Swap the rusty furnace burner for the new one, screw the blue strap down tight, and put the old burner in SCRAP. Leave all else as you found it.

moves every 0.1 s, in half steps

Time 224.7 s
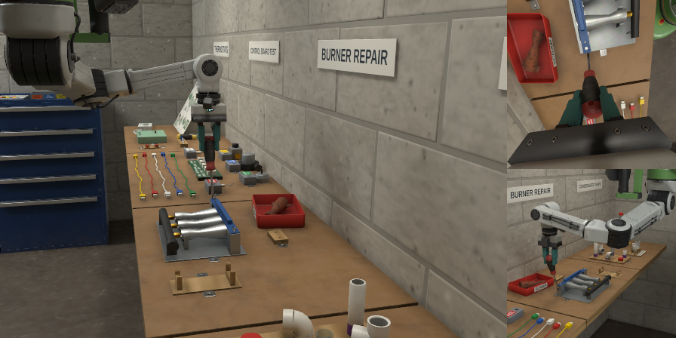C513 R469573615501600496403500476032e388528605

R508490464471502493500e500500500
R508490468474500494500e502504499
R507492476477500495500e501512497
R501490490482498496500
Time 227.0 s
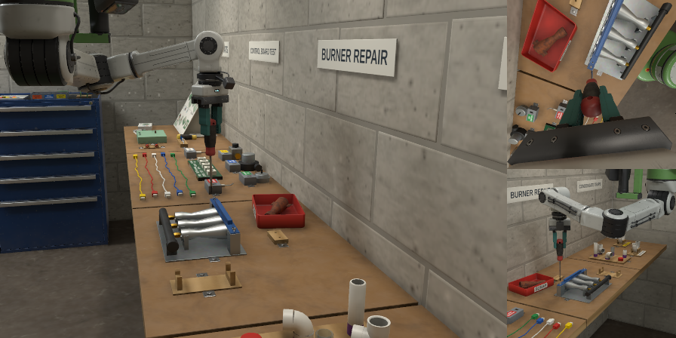C513 R471559599500600500433500426031e391518607

R512522489e509502500
R506520494
R502512499
hold
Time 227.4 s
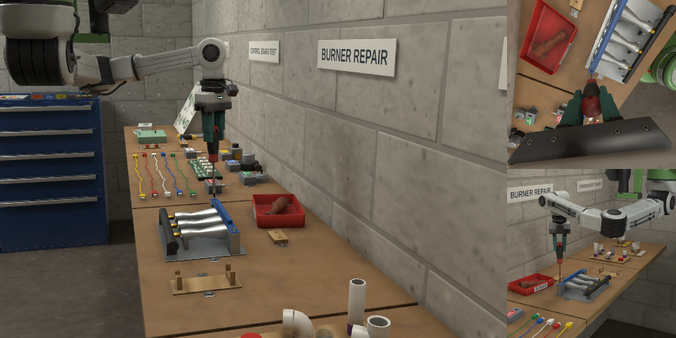C513 R473563597500600500434500425031e393519607

R500502500
hold
R500502500500508500500
R500504500500548500500
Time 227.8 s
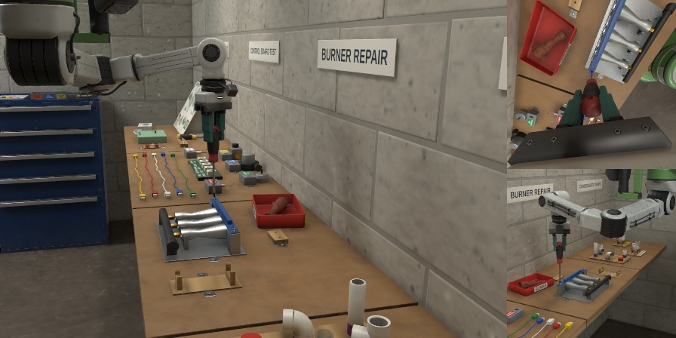C513 R473563597500600500429500429031e393519607

R502504499500594500500e503492501
R502504499501618502500
R500504500500622500500
R500506500500622500500
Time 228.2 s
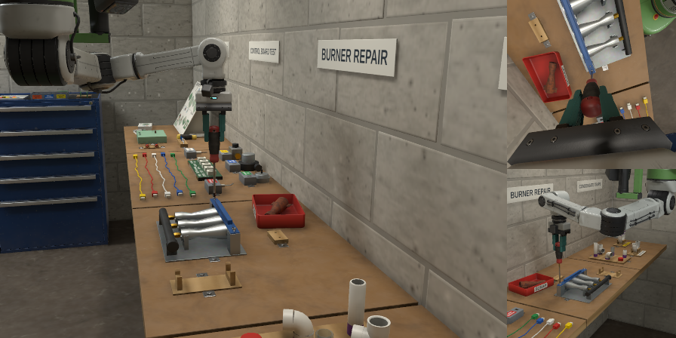C513 R473563597500600500400500494031e393518607

R500506500502622499500
R500506500503624501500
R498504501502624499500
R498506501502622499500e499510498
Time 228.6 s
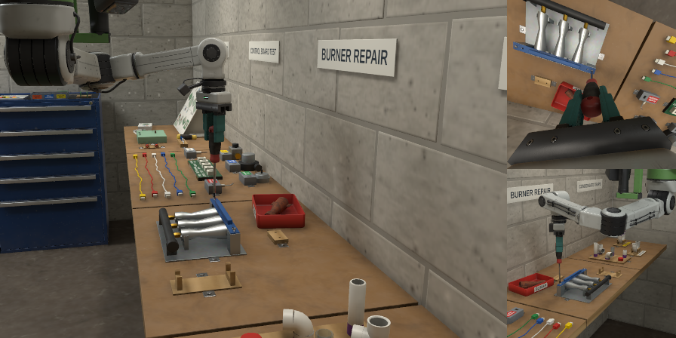C513 R473563597500600499441501581031e392518607

R500506500503622501500
R500506500503622501500
R498504501503622501500
R498504501502624499500
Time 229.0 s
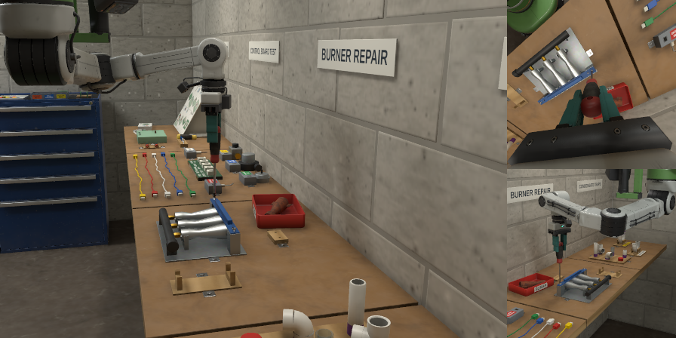C513 R473563597500600500525501597031e393518607

R498506501502624499500
R499504503502622499500e502504499
R501504502502622499500
R501504502502622499500
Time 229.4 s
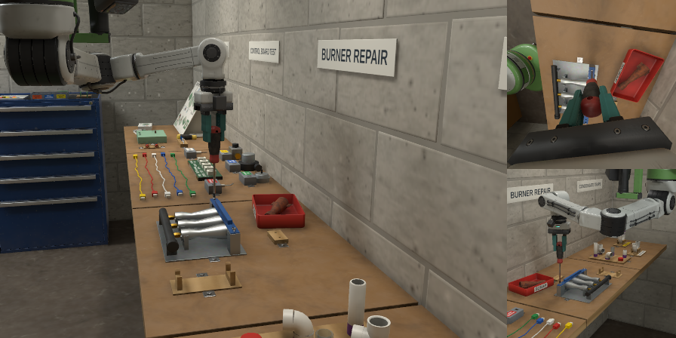C513 R473563597499600499586501552031e393518607

R500506500504624498500
R498506501502624499500e497508499
R499506503502622499500
R501506502502622499500
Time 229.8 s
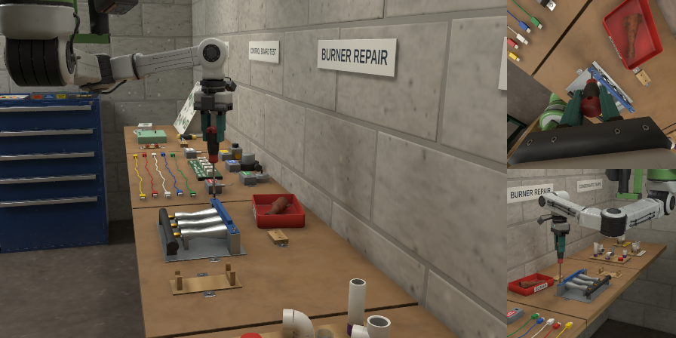C513 R473563597499600500594501466031e393518607

R501504502502614499500
R501504502502574499500
R501504502501530497500
hold
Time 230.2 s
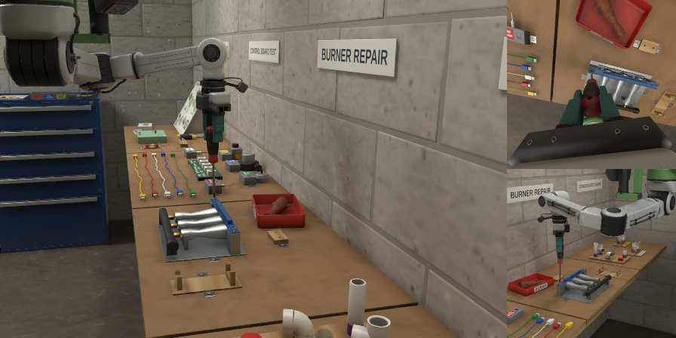C513 R473563597499600500562500422031e392518607

hold
R500500500502500499500
R500496500502492499500
R500494500502450499500
R500496500502406499500
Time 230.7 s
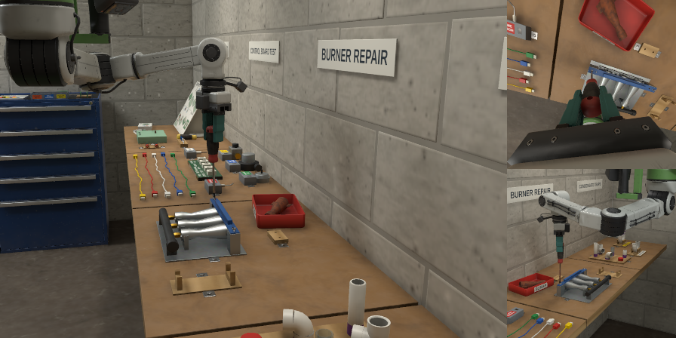C513 R473563597500600500573500432031e393518607

R499498498502384499500
R499500498500380500500
R500500500500382500500e498492501
R502500499500384500500e497476504
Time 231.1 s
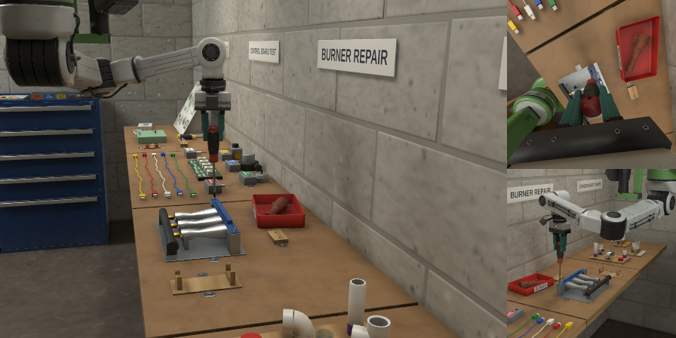C513 R473563597500600500599500510031e393520607

R500498500502382499500
R502500499502380499500e502506499
R503498501502378499500e504496500
R501500502500378500500e498496501
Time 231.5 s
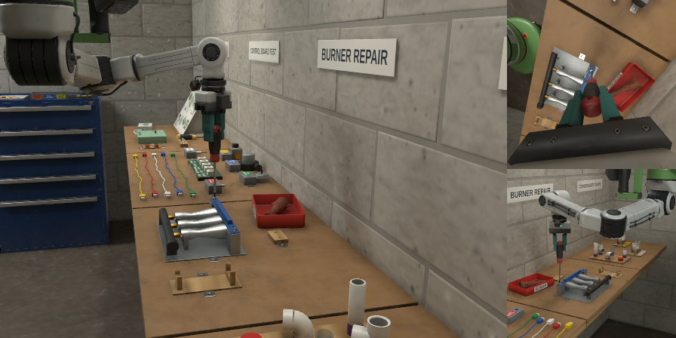C513 R473563597500600500556500583031e393519607

R500500500500380500500e496490502
R498500501500380500500
R500500500501378502500e504502500
R501500502501378502500e504502500
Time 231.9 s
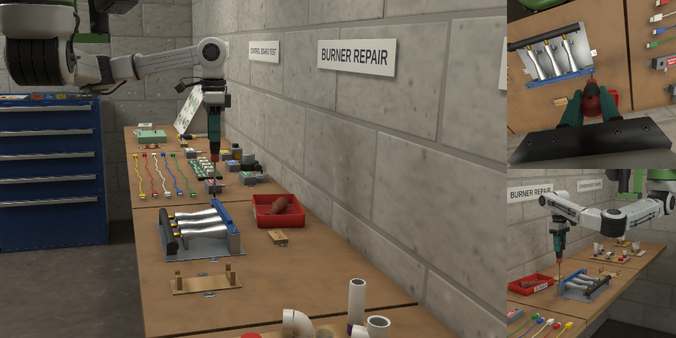C513 R473563597500600500471500596031e393519607

R501500502502378499500e498494501
R499500503502378499500
R499498503502378499500e498494501
R498500501500380500500e498494501
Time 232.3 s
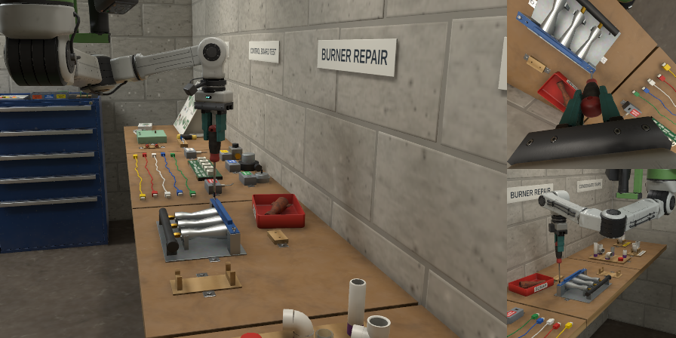C513 R473563597500600500412500548031e393519607

R498500501502380499500
R500500500502378499500e504510498
R500498500500378500500
R498500501500384500500e499512498
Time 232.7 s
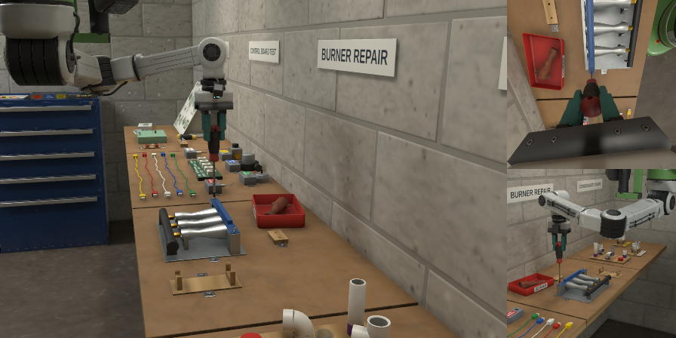C513 R473563597500600500408500462031e393520607

R498504501500424500500
R500506500502474499500e498494501
R500508500502538499500e496486502
R500504500503590501500e499480503
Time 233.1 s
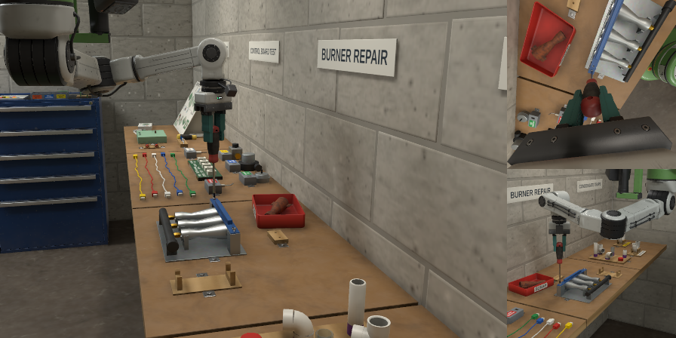C513 R473563597500600500425500434031e393520607

R500504500503618501500
R500504500501624502500
R501504502501624502500
R500504500503624501500
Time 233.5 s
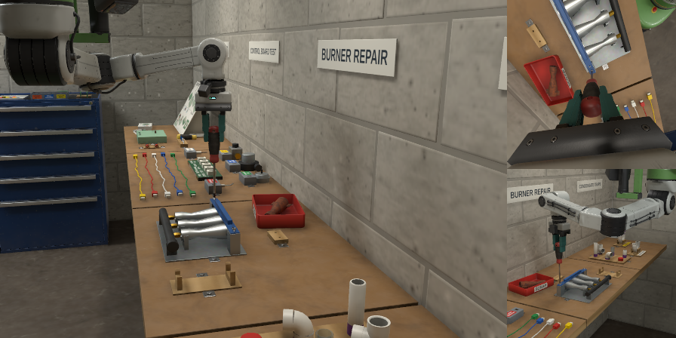C513 R473563597500600500401500514031e393518607

R500504500503624501500
R500504500503624501500
R500504500503622501500
R500504500503624501500e497512499
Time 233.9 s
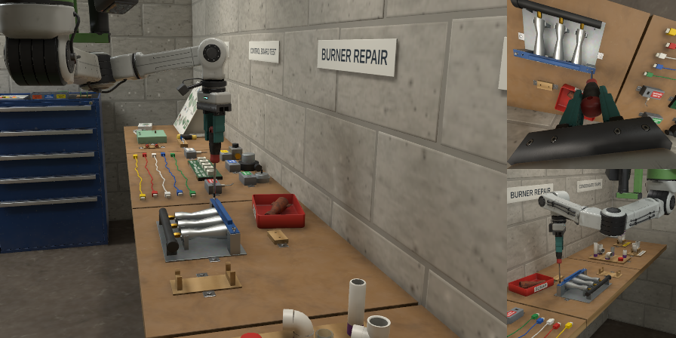C513 R473564597500600500439500579031e393518607

R498504501503624501500
R498504501503624501500
R498504501502624499500
R498504501503624501500
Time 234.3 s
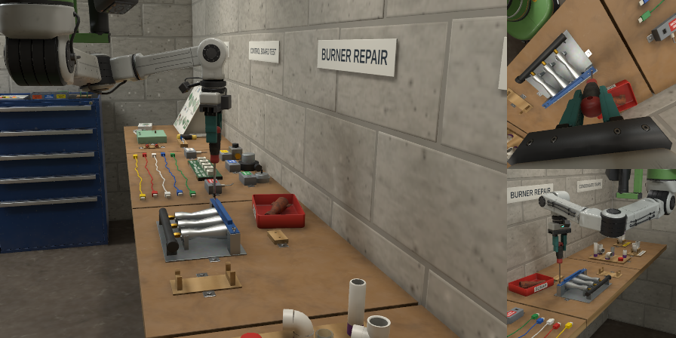C513 R473564597500600500523500597031e393519607

R500504500503624501500
R498504501503624501500
R499504503502624499500
R499504503502624499500
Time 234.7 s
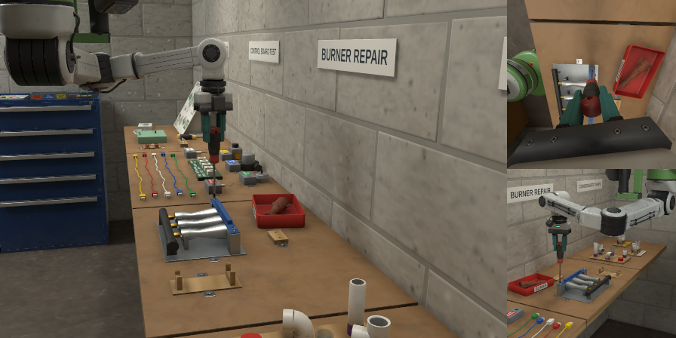C513 R473564596500600500590500544031e392518607

R499504503502624499500e499510498
R499506503502624499500
R501504502502624499500
R501504502502618499500
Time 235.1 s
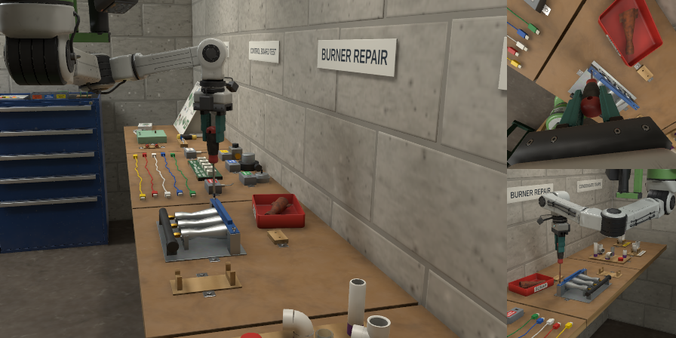C513 R473564597500600500585500448031e392518607

R500504500502578499500
R500504500502532499500
hold
hold
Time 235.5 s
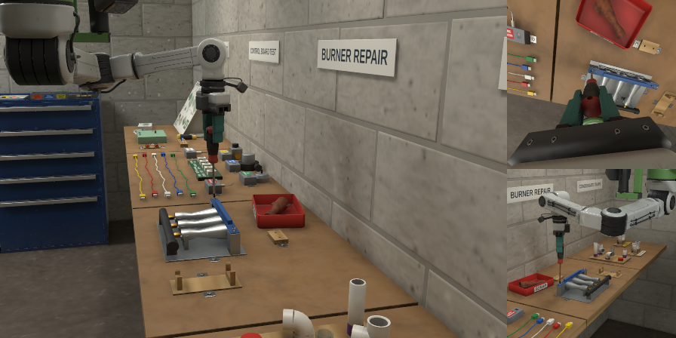C513 R473564597500600500563500422031e392518607

R500500500
R500496500502494499500
R500494500502452499500
R500496500502408499500
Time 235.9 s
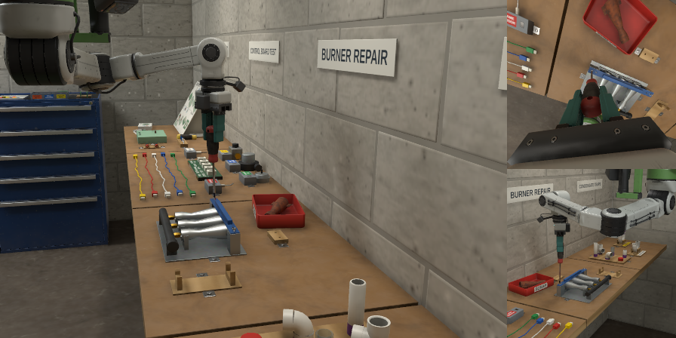C513 R473563597500600501579501439031e392518607

R500498500500384500500
R500500500499380498500
R502500499500382500500e496494502
R502500499500382500500e497478504
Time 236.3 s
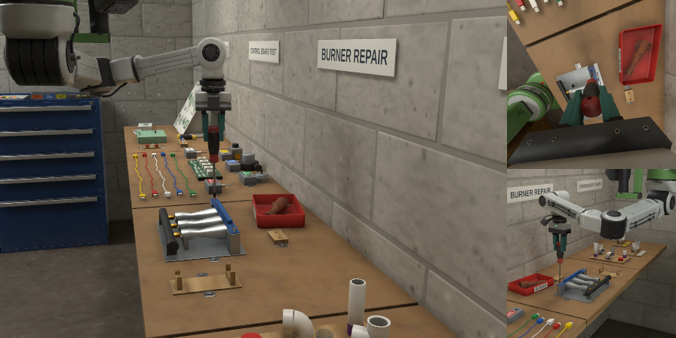C513 R473563597500600500598500521031e393521607

R502498499502382499500
R500498500502380499500e502506499
R500500500500380500500e504498500
R500500500500378500500e503492501
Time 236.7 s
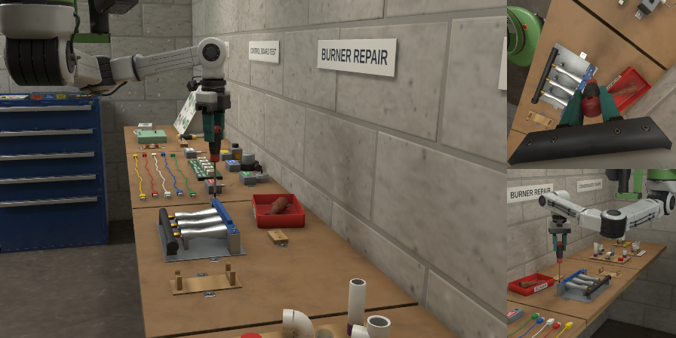C513 R473563597500600500556500583031e393520607

R500500500503378501500e501488502
R501500502500378500500e498496501
R501500502500380500500
R501500502502380499500e502506499
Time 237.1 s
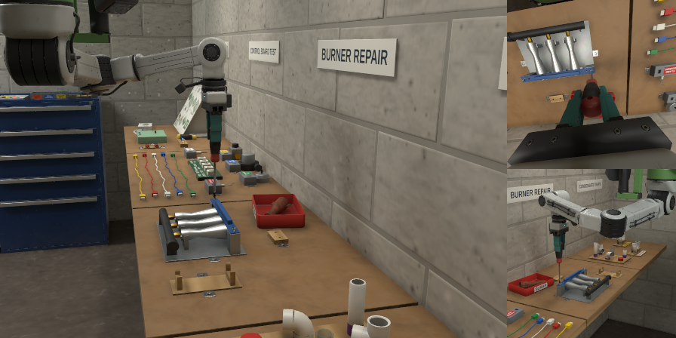C513 R473563597500600500471500596031e393519607

R500500500502378499500e498494501
R499500503502378499500e498492501
R499500503500378500500e498494501
R499498503500378500500
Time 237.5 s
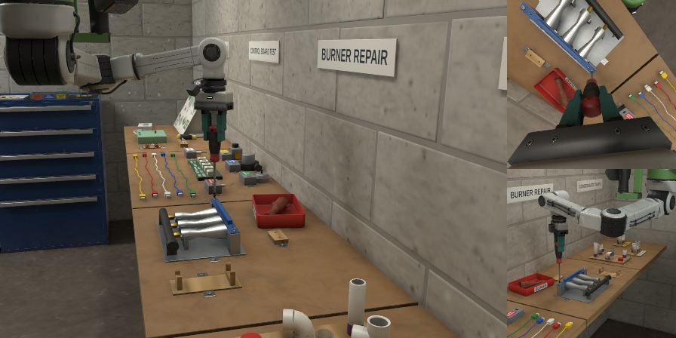C513 R473563597500600500404500527031e393519607

R498498501503380501500e500504500
R500500500502380499500
R498500501500378500500e499514498
R498500501500384500500
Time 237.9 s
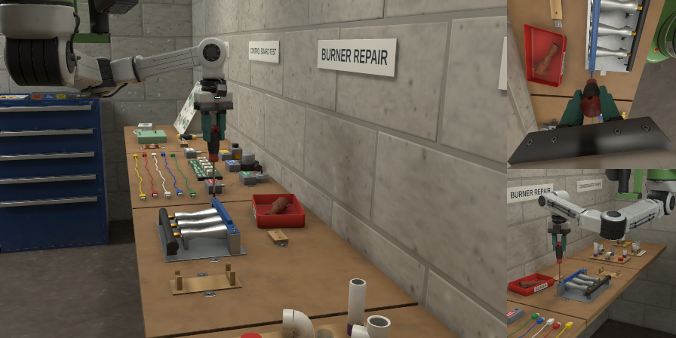C513 R473563597500600500418500443031e393521607

R500502500502424499500e502504499
R499508498502474499500e496486502
R500508500502538499500e493474504
R501506502503590501500e495484503
